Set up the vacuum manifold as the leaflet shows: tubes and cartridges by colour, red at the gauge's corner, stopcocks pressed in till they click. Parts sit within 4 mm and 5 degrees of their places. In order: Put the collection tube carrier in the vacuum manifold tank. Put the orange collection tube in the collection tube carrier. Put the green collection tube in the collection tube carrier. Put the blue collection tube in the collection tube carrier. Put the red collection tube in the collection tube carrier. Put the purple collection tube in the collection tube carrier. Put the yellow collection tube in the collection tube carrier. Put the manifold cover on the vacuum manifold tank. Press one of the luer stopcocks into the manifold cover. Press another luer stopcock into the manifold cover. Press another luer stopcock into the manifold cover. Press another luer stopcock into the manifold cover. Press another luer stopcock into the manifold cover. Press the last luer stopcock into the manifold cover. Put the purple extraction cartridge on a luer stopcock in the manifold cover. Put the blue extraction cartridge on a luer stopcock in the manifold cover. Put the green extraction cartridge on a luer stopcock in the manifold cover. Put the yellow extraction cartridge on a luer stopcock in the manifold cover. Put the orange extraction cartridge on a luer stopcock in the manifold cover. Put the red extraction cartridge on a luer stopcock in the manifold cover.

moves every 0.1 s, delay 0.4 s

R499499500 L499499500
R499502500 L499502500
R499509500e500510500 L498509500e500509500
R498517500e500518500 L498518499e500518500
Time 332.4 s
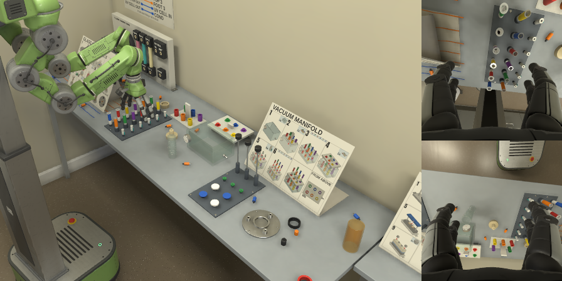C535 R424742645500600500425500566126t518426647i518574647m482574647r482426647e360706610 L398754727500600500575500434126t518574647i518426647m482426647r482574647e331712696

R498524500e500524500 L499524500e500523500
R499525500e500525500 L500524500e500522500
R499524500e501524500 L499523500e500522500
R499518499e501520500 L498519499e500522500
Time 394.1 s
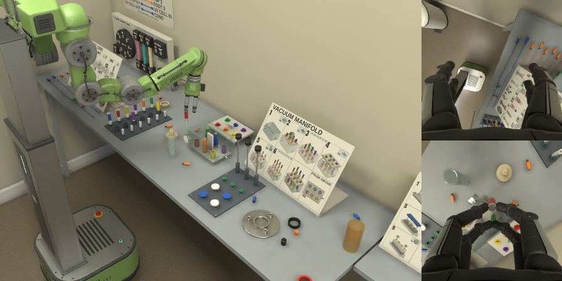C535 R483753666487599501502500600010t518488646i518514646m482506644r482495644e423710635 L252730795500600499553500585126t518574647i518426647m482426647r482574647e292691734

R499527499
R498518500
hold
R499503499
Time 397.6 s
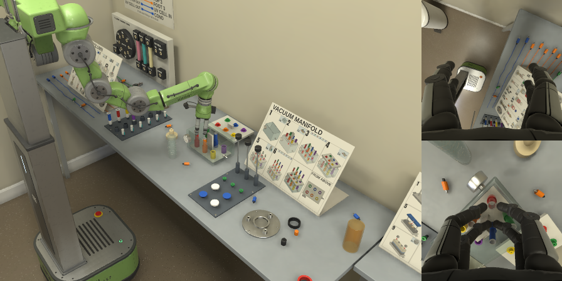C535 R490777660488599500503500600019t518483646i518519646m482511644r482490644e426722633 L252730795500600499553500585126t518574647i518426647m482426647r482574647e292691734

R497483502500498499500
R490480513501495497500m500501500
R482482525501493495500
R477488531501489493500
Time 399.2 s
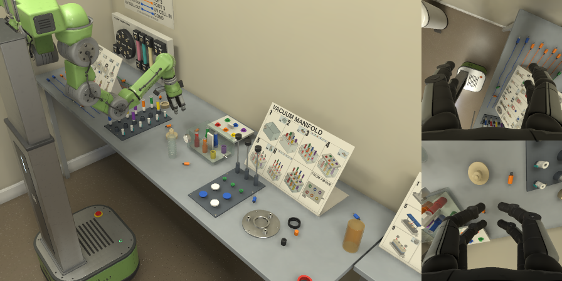C535 R458768698520597511453500588021t518481647i518519647m482518646r482482646e397732635 L252730795500600499553500585126t518574647i518426647m482426647r482574647e292691734

R449501509508485493500
R452503506507485493500
R456504505507485493500
R460506505507486494500
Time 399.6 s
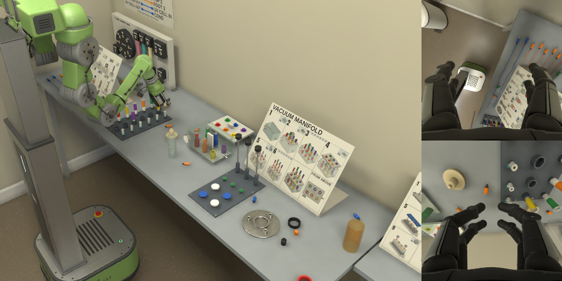C535 R441768706526594523437499578021t518481647i518519647m482518646r482482646e389735628 L251730795500600499553500585126t518574647i518426647m482426647r482574647e292691734

R464508504506488495500
R472513503505492497500
R480518502503495499500
R489518501
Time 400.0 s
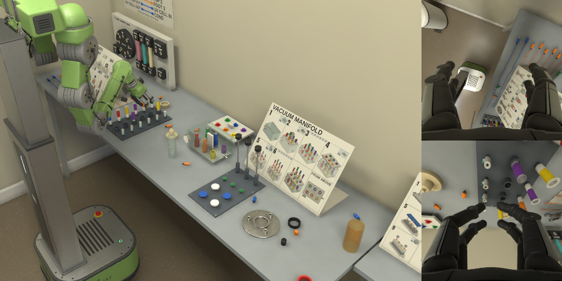C535 R418769710530587540420500560021t518481647i518519647m482518646r482482646e382738612 L251730795500600499553500585126t518574647i518426647m482426647r482574647e292691734

R497514500501499500500
R500508499
hold
hold
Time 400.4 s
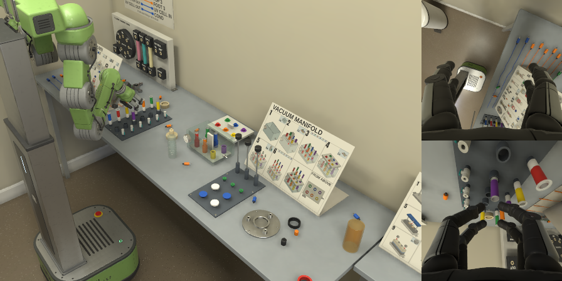C535 R407775712529583548414500551021t518481647i518519647m482518646r482482646e382739607 L251730795500600499553500585126t518574647i518426647m482426647r482574647e292691734

hold
hold
hold
hold
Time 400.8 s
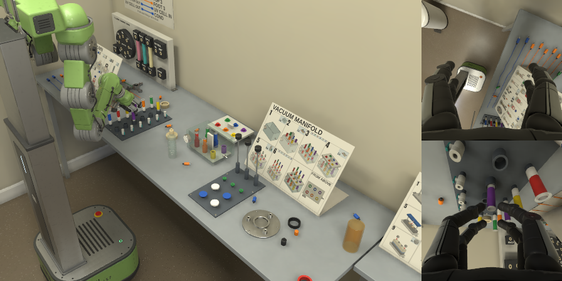C535 R406778712529583548414500551021t518481647i518519647m482518646r482482646e382739606 L251730795500600499553500585126t518574647i518426647m482426647r482574647e292691734

hold
R501500500t500503500i500497500m500498500r500502500
R502500500t500506500i500495500m500496500r500504500
R502500500
Rt500506500i500495500m500496500r500504500
Rt500501500i500499500m500496501r500504501
Rm500496500r500504500
Rt500503499i500497499m500499500r500501500
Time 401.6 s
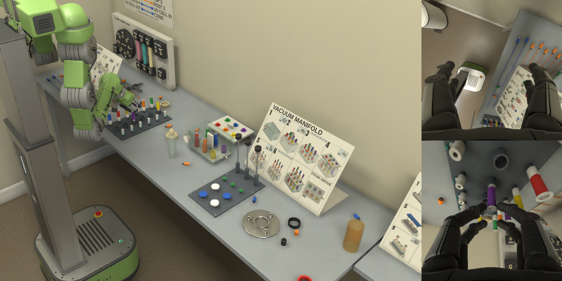C535 R407778712529583548414500551015t518485647i518516647m482516646r482484646e382739606 L251730795500600499553500585126t518574647i518426647m482426647r482574647e292691734

R500498499t500508497i500491497m500495497r500505497
R500490499t500512495i500485494m500489494r500511494
R502480499t500513494i500481492m500486493r500514493
R511474498500502500500
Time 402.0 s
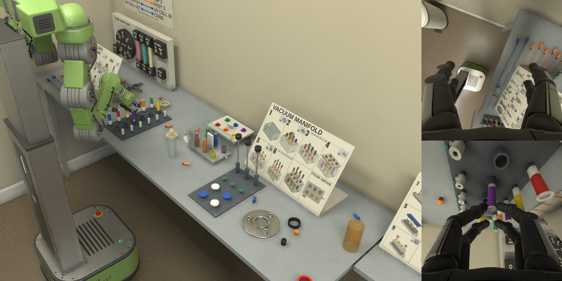C535 R407778712529583548414500551013t518487647i518515647m482512647r482489647e382739606 L251730795500600499553500585126t518574647i518426647m482426647r482574647e292691734

R522472497500505500500i500481492
R537477495500508500500
R549485494500509500500m500492497r500508497
R555492492500509500500
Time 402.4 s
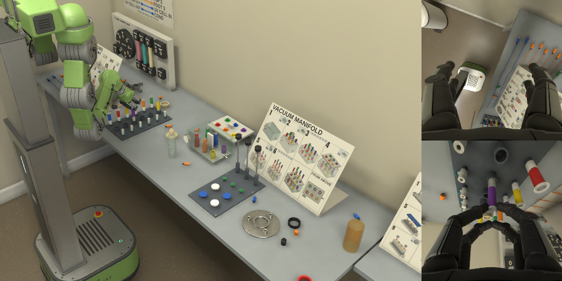C535 R409771712529583548414500552009t518489646i518514647m482506643r482494643e382738608 L251730795500600499553500585126t518574647i518426647m482426647r482574647e292691734

R556497490500509500500
R556501489500509499500
R555503488500508499500
R556504488500507499500
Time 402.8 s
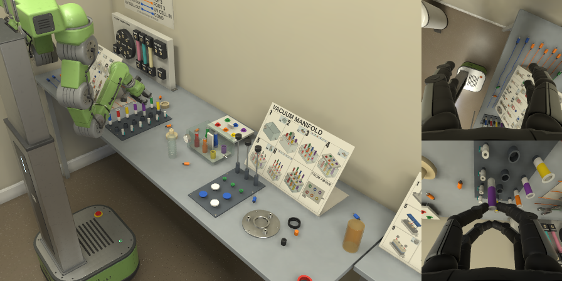C535 R427764710534583545421499561009t518489646i518514647m482506644r482494644e382738614 L251730795500600499553500585126t518574647i518426647m482426647r482574647e292691734

R556504488499507500500
R555504488499508500500
R555504488500508499500
R554502487500508499500
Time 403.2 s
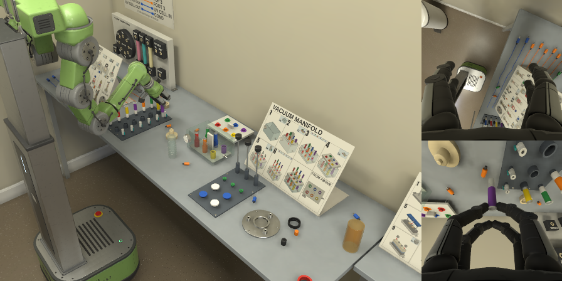C535 R448765707538583541427499569009t518489646i518514647m482506644r482494644e384738619 L251730795500600499553500585126t518574647i518426647m482426647r482574647e292691734

R553497485500508499500
R549487483500508499500
R546477481500509500500
R544472480500510500500
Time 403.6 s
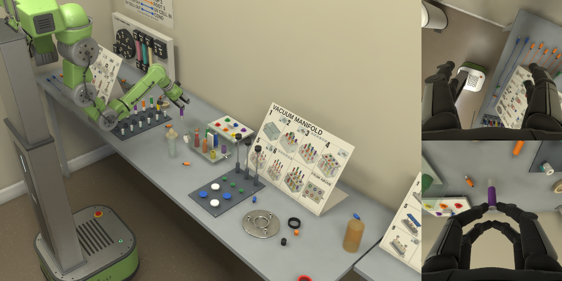C535 R475767701543583536436500577009t518489646i518514647m482506644r482494644e395737628 L252730795500600499553500585126t518574647i518426647m482426647r482574647e292691734

R543471478500510499500
R538474471500510499500
R532477464500510500500
R526481456500510500500
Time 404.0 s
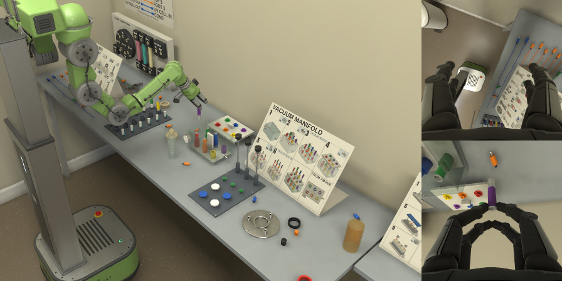C535 R493761695546583531445499583009t518489646i518514647m482506644r482494644e403734632 L252730795500600499553500585126t518574647i518426647m482426647r482574647e292691734

R522484451500510500500
R519498448499510500500
R517510448499511499500
R515521451500511499500
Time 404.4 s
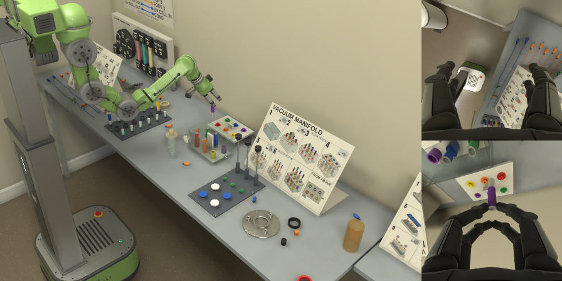C535 R510749680551583523459499591009t518489646i518514647m482506644r482494644e415729633 L252730795500600499553500585126t518574647i518426647m482426647r482574647e292691734

R513526456500510500500
R509530466500508500500
R504530479500506500500
R501526489
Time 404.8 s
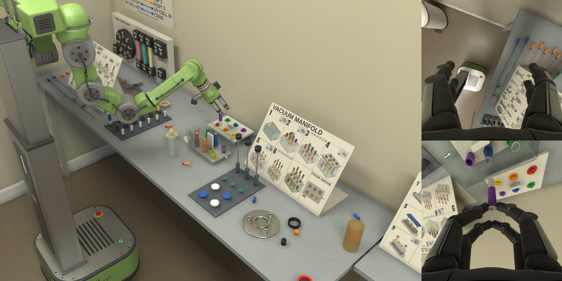C535 R517751661554583516471500596009t518489646i518514647m482506644r482494644e416729629 L251730795500600499553500585126t518574647i518426647m482426647r482574647e292691734

R500517496
R499508499
R499502500
hold
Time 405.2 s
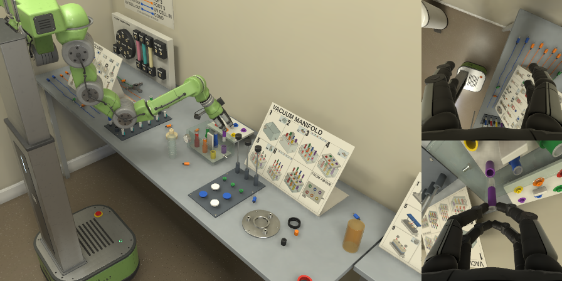C535 R520764649554583511482499598009t518489646i518514647m482506644r482494644e414732624 L252730795500600499553500585126t518574647i518426647m482426647r482574647e292691734

hold
hold
hold
hold
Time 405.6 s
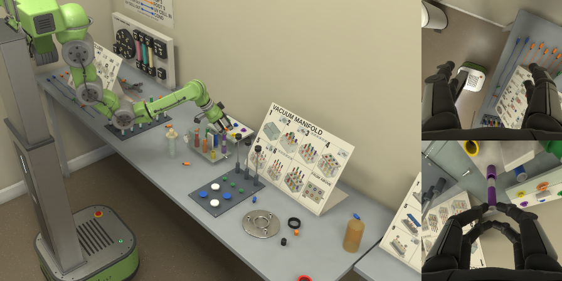C535 R520767649555583510482500598009t518489646i518514647m482506644r482494644e413733624 L252730795500600499553500585126t518574647i518426647m482426647r482574647e292691734

R499500498501500498500
R498501497502500497500
R498501497502500498500
hold
R500504499
R500509499
R500513499t500511496
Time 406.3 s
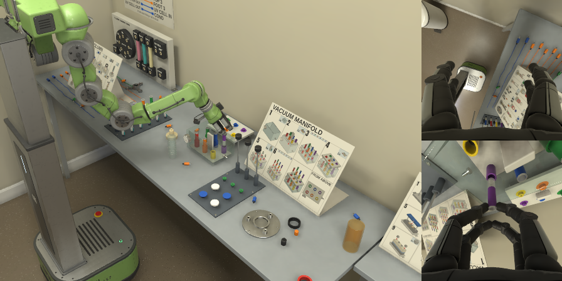C535 R520767648557581512482498598009t518489646i518514647m482506644r482494644e411734623 L252730795500600499553500585126t518574647i518426647m482426647r482574647e292691734

R499515499
R499514499
R499513499
R500508499
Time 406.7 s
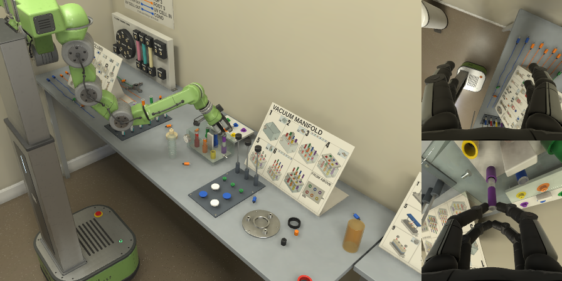C535 R520770648557581512482498598009t518489646i518514647m482506644r482494644e411734623 L252730795500600499553500585126t518574647i518426647m482426647r482574647e292691734

hold
hold
hold
Rt500506497i500490496m500496498r500504498
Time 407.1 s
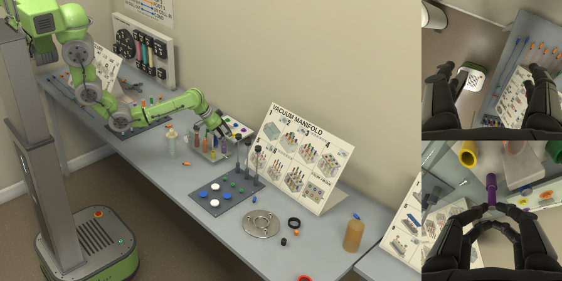C535 R519775649557581512482498598009t518488647i518514647m482506644r482494644e410735623 L252730795500600499553500585126t518574647i518426647m482426647r482574647e292691734

Rt499500500i500499500m500499500r500501500
Rt500499500i500501500m500501500r500499500
Rt500499500i500502500m500502500r500498500
Rt501498500i500502500m500502500r500498500
Rt500497500i500502500m500503500r500497500
Rt500494499i500505499m500507501r500493501
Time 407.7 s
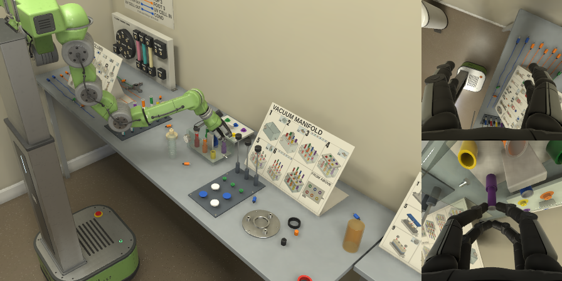C535 R520776649557581512482498598011t518487647i518515647m482507644r482494644e410735623 L252730795500600499553500585126t518574647i518426647m482426647r482574647e292691734

Rt500496500i500503500m500508502r500492502
Rt500497500i500501500m500507502r500492502
Rt500499500m500505502
R499494499m500504501r500496501
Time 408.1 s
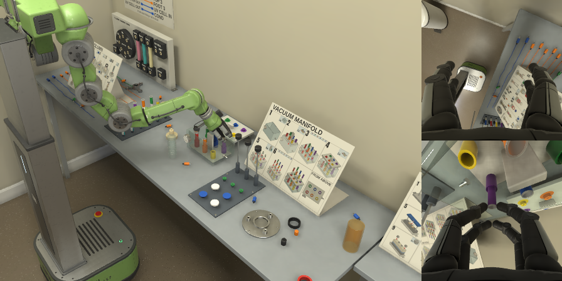C535 R520776649557581512482498598017t518485647i518517647m482509644r482491644e410735623 L252730795500600499553500585126t518574647i518426647m482426647r482574647e292691734

R499486499r500496501
R491480508500501500500m500501500r500498501
R478481522
R467486534500502500500
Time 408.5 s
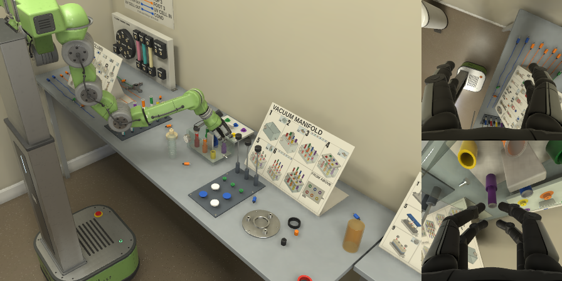C535 R519775649557581512482498598022t518481647i518519647m482517646r482484646e410735623 L251730795500600499553500585126t518574647i518426647m482426647r482574647e292691734

R463492538500503500500
R462496539500503501500
R463500539500503501500
R464501538500502501500
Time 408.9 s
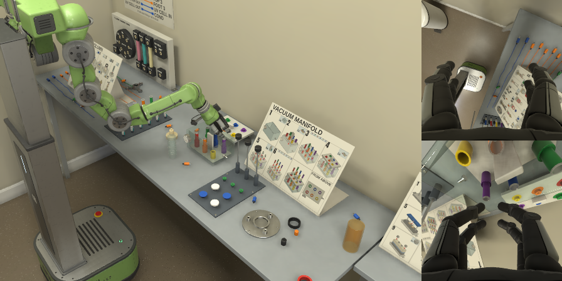C535 R513768655557581511483498599022t518481647i518519647m482519646r482481647e405736625 L252730795500600499553500585126t518574647i518426647m482426647r482574647e292691734

R464501538500502501500
R463501538500502501500
R462501539500502501500
R462501539501502500500
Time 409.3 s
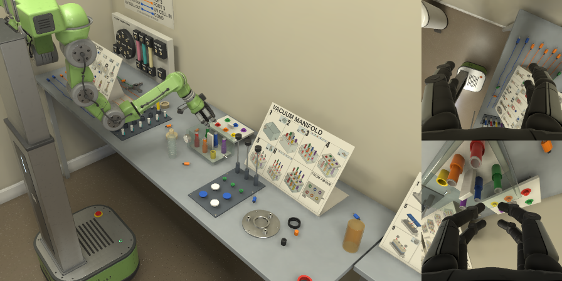C535 R499767669557581508487499599022t518481647i518519647m482519646r482481647e400736626 L251730795500600499553500585126t518574647i518426647m482426647r482574647e292692734

R463501539501502500500
R463501538500502501500
R463501538500502501500
R463501538500502501500
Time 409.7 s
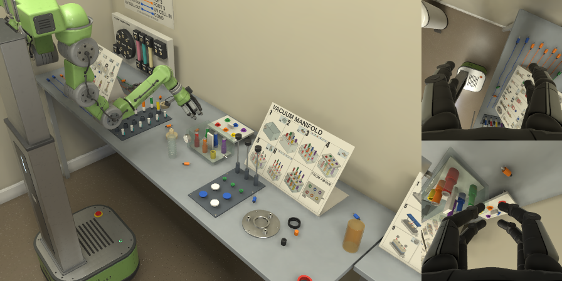C535 R481767688557582506491499600022t518481647i518519647m482519646r482481647e395737630 L252730795500600499553500585126t518574647i518426647m482426647r482574647e292692734

R462502539500502501500
R463501539500502501500
R463502538500503501500
R463504537500503501500
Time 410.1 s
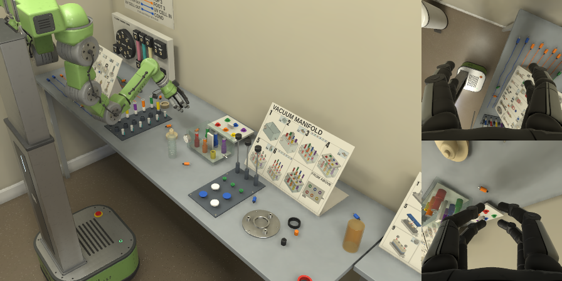C535 R467768703557582504494499600022t518481647i518519647m482519646r482481647e394736636 L252730795500600499553500585126t518574647i518426647m482426647r482574647e292691734

R463506537500502501500
R468510532501502501500
R477516524
R486518513
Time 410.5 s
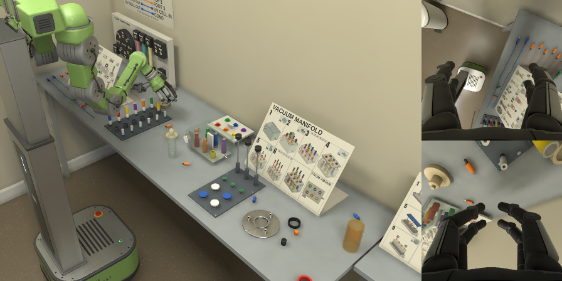C535 R449769721557582500499500600022t518481647i518519647m482519646r482481647e392732650 L252730795500600499553500585126t518574647i518426647m482426647r482574647e293691734

R494516504
R499511499
hold
hold
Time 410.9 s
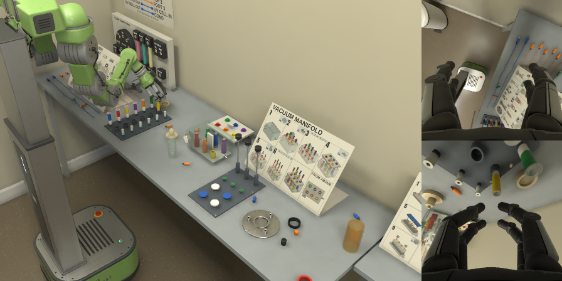C535 R437774734556583499502500600022t518481647i518519647m482519646r482481647e389729659 L251730795500600499553500585126t518574647i518426647m482426647r482574647e293691734

hold
R500500499
hold
hold
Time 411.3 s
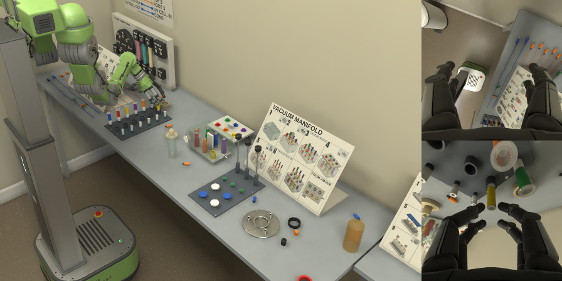C535 R437778735556583499501500600022t518481647i518519647m482519646r482481647e389729658 L252730795500600499553500585126t518574647i518426647m482426647r482574647e293691734

hold
hold
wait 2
Rt500505500i500494500m500495500r500506500
hold
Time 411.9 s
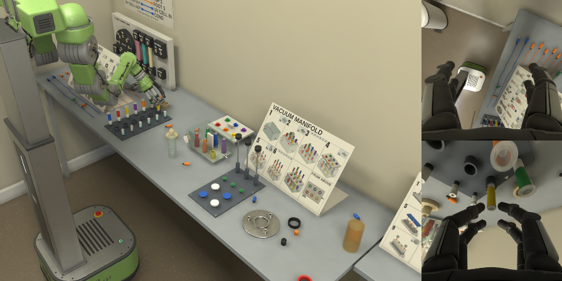C535 R437778735556583500501500600022t518481647i518519647m482519646r482481647e389729658 L252730795500600499553500585126t518574647i518426647m482426647r482574647e293691734

R500498498t500505500i500494500r500506500
Rt500505500i500494500m500495500r500506500
Rt500501500i500499499m500495500
R500500499t500504498i500492497m500495498r500506498
Rt500508496i500486494m500491496r500510495
Rt500513494i500481491m500487493r500514492
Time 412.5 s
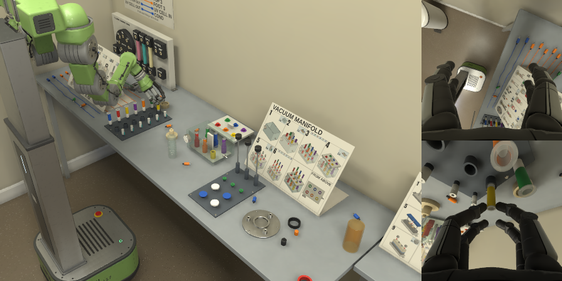C535 R437778734556583500501500600014t518485647i518515647m482514646r482487647e389729658 L252730795500600499553500585126t518574647i518426647m482426647r482574647e293691734

R500494499t500512495i500482492
R500485498t500512495i500482492m500490495r500510495
R501474497500501500500
R502465495500504500500
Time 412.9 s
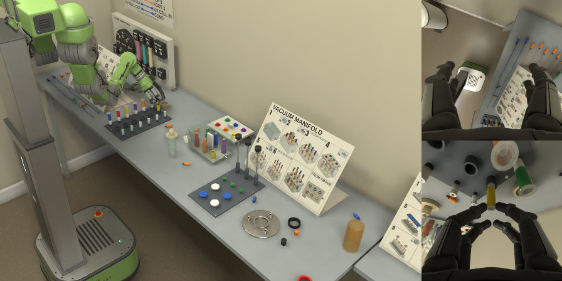C535 R437778735556583500501500600011t518486647i518513647m482508644r482494645e389729658 L252730795500600499553500585126t518574647i518426647m482426647r482574647e293691734

R507462488500507500500
R515465478499510500500
R520473471499513500500
R521481468500516500500
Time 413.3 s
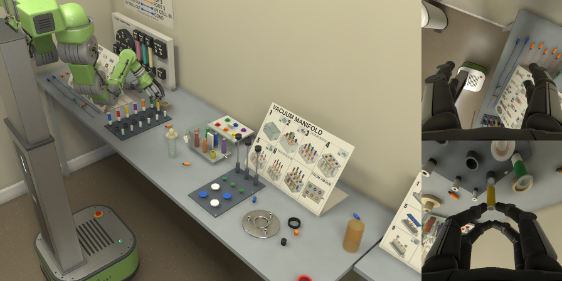C535 R437771734556583499502500600010t518487646i518513646m482507644r482495644e390728659 L252730795500600499553500585126t518574647i518426647m482426647r482574647e293691734

R522487466500518500500
R525490464499519500500
R527494460499519500500
R529495457499519500500
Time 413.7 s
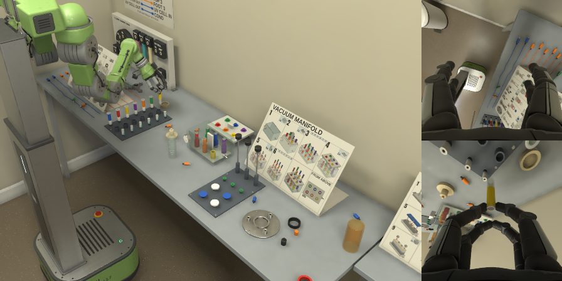C535 R443758725555583491517500598010t518487646i518513646m482507644r482495644e393726658 L251730795500600499553500585126t518574647i518426647m482426647r482574647e293691734

R530496455500519500500
R531496456500518500500
R530497455499518500500
R530497456499518500500
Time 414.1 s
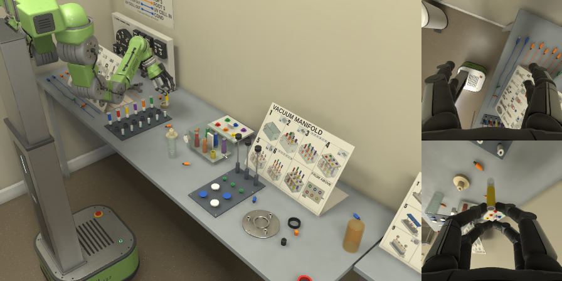C535 R454754709550583476543500590010t518487646i518513646m482507644r482495644e398725654 L252730795500600499553500585126t518574647i518426647m482426647r482574647e292691734

R530497456499518499500
R530496456500518499500
R529496456500518500500
R529496456500517500500
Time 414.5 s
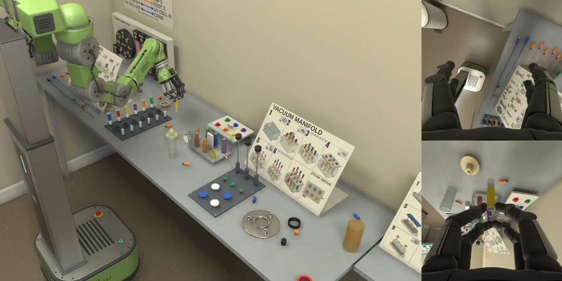C535 R467753691542583464565500576010t518487646i518513646m482507644r482495644e404724650 L252730795500600499553500585126t518574647i518426647m482426647r482574647e292691734

R530496456500517500500
R530496456499518500500
R529497458499518500500
R527499460500518499500
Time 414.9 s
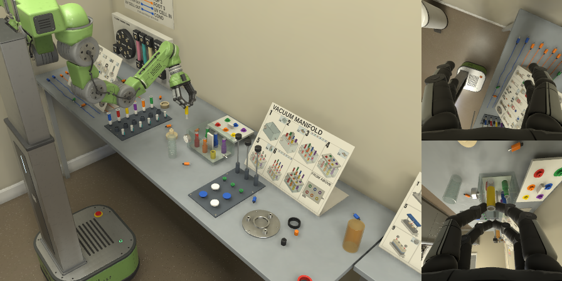C535 R479752673531583454583500556010t518487646i518513646m482507644r482495644e411722646 L252730795500600499553500585126t518574647i518426647m482426647r482574647e292691734

R524502463500518499500
R522504466500518499500
R521509468500516500500
R520516469500514500500
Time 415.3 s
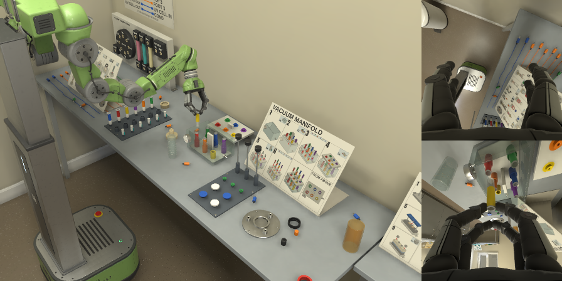C535 R492750655518583447594501533010t518487646i518513646m482507644r482495644e422718643 L252730795500600499553500585126t518574647i518426647m482426647r482574647e292691734

R516524474500511499500
R510528484500508499500
R505526492501505499500
R501520497
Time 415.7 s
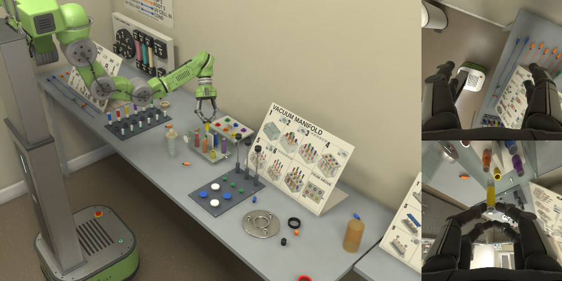C535 R501754641504583444600501508010t518487646i518513646m482507644r482495644e433717641 L252730795500600499553500585126t518574647i518426647m482426647r482574647e292691734

R499512499
hold
hold
Re501487501
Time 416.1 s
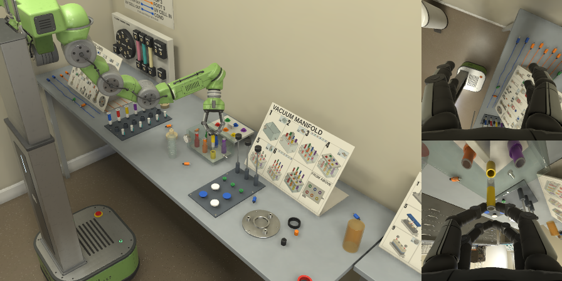C535 R505765635498583444600500496010t518487646i518513646m482507644r482495644e436719639 L252730795500600499553500585126t518574647i518426647m482426647r482574647e292691734

hold
hold
hold
hold
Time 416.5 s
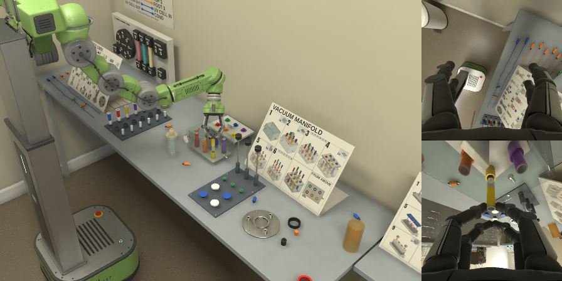C535 R505767635498583444600500497010t518487646i518513646m482507644r482495644e435719639 L251730795500600499553500585126t518574647i518426647m482426647r482574647e292691734

hold
R499500498
R499502497
R499505497
R500508498
R500511499
R500513499
R500514499500500500500
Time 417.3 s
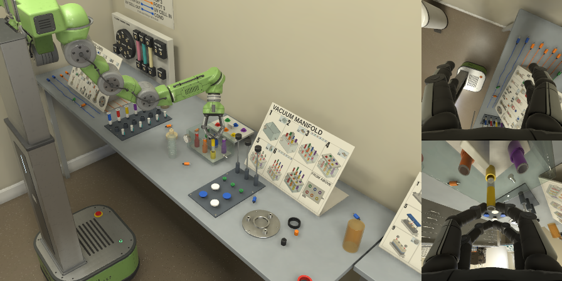C535 R505767635498583444600500497010t518487646i518513646m482507644r482495644e435720639 L252730795500600499553500585126t518574647i518426647m482426647r482574647e292691734

R499512499
R499507499
hold
hold
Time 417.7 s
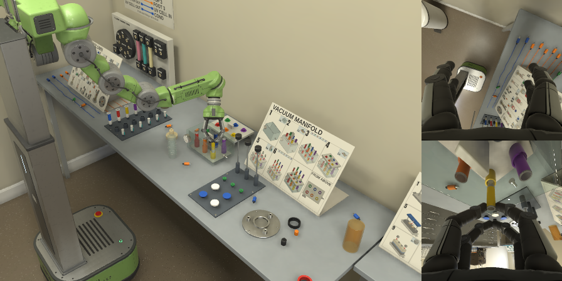C535 R505772635498583444600500497010t518487646i518513646m482507644r482495644e435720639 L252730795500600499553500585126t518574647i518426647m482426647r482574647e292691734

hold
Rt500506498i500491497m500495498r500505498
Rt500501500i500499500m500499500r500501500
Rt500499500i500501500m500501500r500499500
Rt500498500i500501500m500502500r500498500
